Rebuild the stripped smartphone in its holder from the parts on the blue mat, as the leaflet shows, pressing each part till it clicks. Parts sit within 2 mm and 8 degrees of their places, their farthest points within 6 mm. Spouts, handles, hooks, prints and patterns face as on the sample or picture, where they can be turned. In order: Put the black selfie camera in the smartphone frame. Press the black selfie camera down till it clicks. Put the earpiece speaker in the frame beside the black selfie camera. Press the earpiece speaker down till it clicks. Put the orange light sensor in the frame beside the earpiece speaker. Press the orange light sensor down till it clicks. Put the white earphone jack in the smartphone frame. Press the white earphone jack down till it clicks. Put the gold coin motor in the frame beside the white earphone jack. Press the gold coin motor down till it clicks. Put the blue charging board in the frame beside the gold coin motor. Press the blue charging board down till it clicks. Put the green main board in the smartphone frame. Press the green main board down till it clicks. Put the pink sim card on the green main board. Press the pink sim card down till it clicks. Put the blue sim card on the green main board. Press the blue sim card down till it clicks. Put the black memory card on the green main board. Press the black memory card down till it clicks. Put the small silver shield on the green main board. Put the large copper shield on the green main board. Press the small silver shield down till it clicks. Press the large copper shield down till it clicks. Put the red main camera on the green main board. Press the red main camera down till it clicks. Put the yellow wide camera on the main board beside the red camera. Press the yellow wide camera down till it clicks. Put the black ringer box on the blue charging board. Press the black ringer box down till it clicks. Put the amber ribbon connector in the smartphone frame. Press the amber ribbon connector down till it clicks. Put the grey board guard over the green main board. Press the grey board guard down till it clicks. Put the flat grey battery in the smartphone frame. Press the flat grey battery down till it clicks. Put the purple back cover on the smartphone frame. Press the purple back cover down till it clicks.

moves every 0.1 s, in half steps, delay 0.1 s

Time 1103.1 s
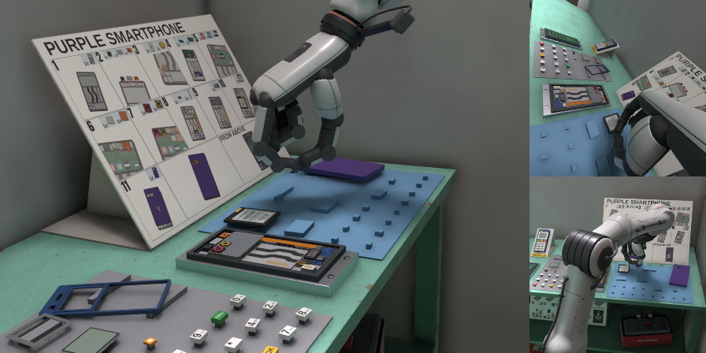C518 R509569468503600501404503471000t524554652i528578656m509564588r486561579l469560572e601491402

R505512509501494499500t500497502i499502501m499498517r501496515l501496513
R503506500t500500502i499500501r500497513
R501502499
Rt500502501i499499501m500500503l501500502
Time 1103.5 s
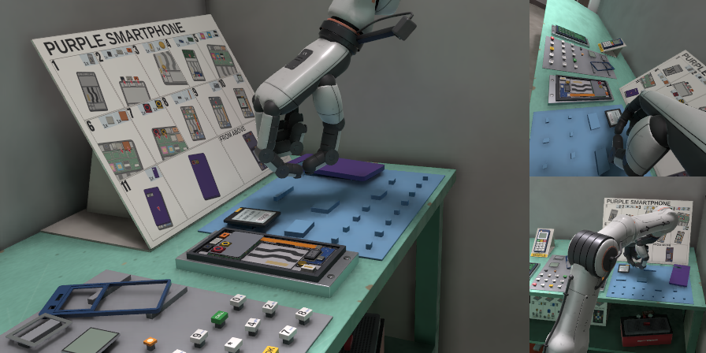C518 R509571470503600501405503469000t524554654i527577657m508562605r486557594l469555584e600492403

Rt500503500
hold
Rt501501499i500498498r500500499
Rt502509495i502490493m500500496r500500496l500500497
Rt503517490i503483488m500499495l501500496
Rt502514493i503486491m500500497l501500497
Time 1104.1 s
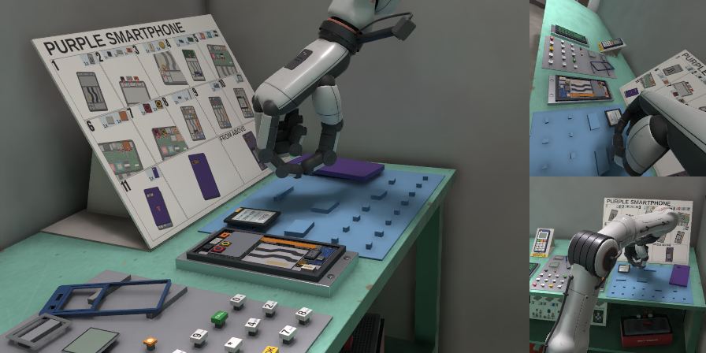C518 R509571470503600501405504469000t524558653i527575656m509562604r486557593l470556584e600492403

Rt502501508i499500508l501500500
Rt498464526i494541526m500501503r500500502l500500502
Rt496431523i494568521m500500503r500500503l500500503
Rt496436513i496568508m500500503r500500503
